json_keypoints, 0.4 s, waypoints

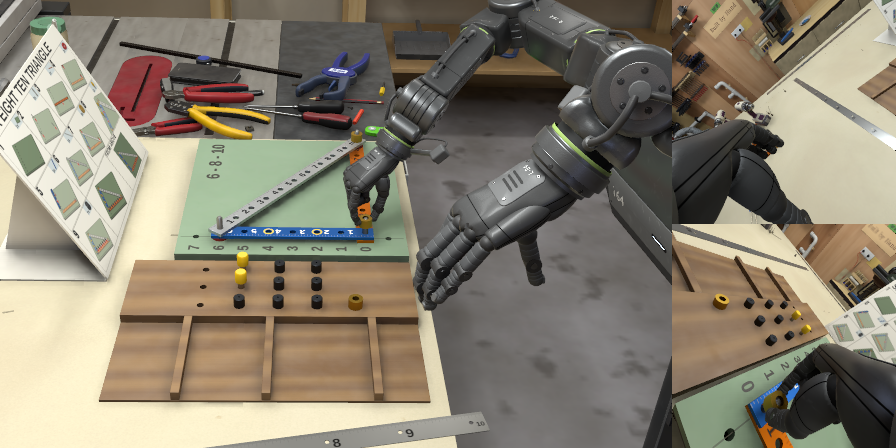R 427 -295 66, 0 0 -100, 96 29 0, 8, tips 13 25 104, 13 53 105, 6 38 52, -9 36 47, -18 35 43. L 471 319 393, 0 0 -100, -100 0 0, 81, tips 13 10 103, 18 -89 104, 3 -90 105, -11 -90 102, -24 -88 86. Base. Camera 710 879 829, -16 -82 -54, -98 17 3
{"right": {"points": [427.3, -294.8, 185.6, 413.4, -298.8, 65.7, 440.4, -290.6, 65.6], "thumb": [12.7, 24.8, 104.1], "index": [12.7, 53.0, 105.4], "middle": [5.9, 38.2, 52.4], "ring": [-8.7, 35.7, 47.0], "little": [-18.2, 35.0, 42.9]}, "left": {"points": [471.3, 318.8, 513.4, 420.7, 318.6, 393.5, 521.3, 318.7, 393.3], "thumb": [12.6, 10.4, 103.3], "index": [17.7, -89.1, 104.2], "middle": [3.4, -89.5, 105.2], "ring": [-10.5, -90.1, 102.1], "little": [-23.7, -87.9, 85.7]}, "base": [0.0, 0.0, 0.000]}

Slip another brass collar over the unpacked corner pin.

{"right": {"points": [426.9, -295.0, 174.5, 417.1, -297.8, 54.5, 436.2, -292.0, 54.4], "thumb": [13.7, 36.1, 101.1], "index": [14.3, 41.9, 102.1], "middle": [5.9, 38.2, 52.3], "ring": [-8.9, 35.9, 46.8], "little": [-17.9, 35.0, 42.8]}, "left": {"points": [471.2, 318.7, 513.4, 420.7, 318.5, 393.5, 521.3, 318.5, 393.4]}, "base": [0.2, -0.1, 0.000]}
